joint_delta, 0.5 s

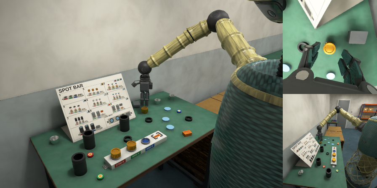R joints 134 46 19 101 -63 -53 2, 726 -445 886, 0 -1 -100, 42 -91 0, 66. Torso joints 618. Base. Camera 111 634 1496, 47 -78 -41, -86 -51 0

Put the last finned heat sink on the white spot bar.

R497498497500496507502500 B500500500
